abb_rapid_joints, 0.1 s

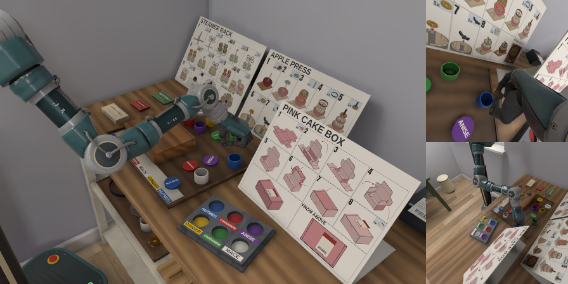R joints 7 37 14 85 10 -72 42, 488 -547 84, 0 0 -100, 58 -82 0, 7, tips 17 31 106, 18 61 108, 6 45 67, -10 41 60, -22 41 54. Torso joints 801. Base. Camera -353 -976 812, 68 42 -60, 53 -85 1
MoveAbsJ [6.8,37.1,14.1,84.7,9.7,-72.4,41.5], vmax, fine, tool0;
g_MoveTo 7.3;
Set_thumb [17.4,30.6,105.7];
Set_index [18.3,61.3,108.3];
Set_middle [6.4,44.5,66.5];
Set_ring [-10.0,41.0,59.6];
Set_little [-21.7,40.5,54.0];
Set_torso [801.0];
Set_base [0.0,0.0,0.0];

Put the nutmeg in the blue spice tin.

MoveAbsJ [6.6,36.7,14.0,84.0,9.2,-71.4,41.7], vmax, fine, tool0;
g_MoveTo 4.0;
Set_thumb [17.3,31.0,104.8];
Set_index [18.9,57.6,106.8];
Set_middle [6.5,44.5,66.4];
Set_ring [-10.1,41.2,59.5];
Set_little [-21.4,40.5,53.8];
Set_base [-0.2,-0.2,0.0];
